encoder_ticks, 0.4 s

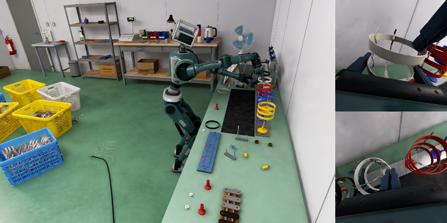R joints 106 11 -111 53 86 -75 67, 684 -149 218, 43 -24 -87, -42 -91 4, 4. L joints 64 2 -71 50 -15 -5 74, 714 -110 154, 76 -64 -9, -64 -77 2, 105. Torso joints 361. Base. Camera 81 -1915 887, -10 88 -47, 99 8 -6
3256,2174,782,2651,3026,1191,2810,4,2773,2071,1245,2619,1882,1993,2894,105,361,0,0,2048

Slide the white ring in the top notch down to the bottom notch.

3252,2176,782,2654,3022,1194,2814,0,2746,2053,1282,2590,1854,2015,2874,100,361,0,0,2048
